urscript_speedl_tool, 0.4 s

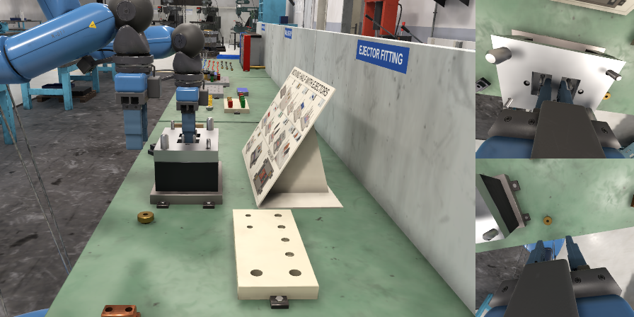R -180 217 776, 0 100 0, 4 0 -100, 44. L -111 275 1011, 0 100 0, 4 0 -100, 17. Base. Camera 398, 1 31 95, 100 -2 0

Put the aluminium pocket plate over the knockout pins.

speedl(in_tool([0.000, 0.000, 0.000, 0.00, 0.00, 0.00]), a=5) # right
rq_move(147) # right
speedl(in_tool([0.000, 0.000, 0.014, 0.00, 0.00, -0.02]), a=5) # left
rq_move(169) # left
set_base([0.000, 0.000, 0.000])
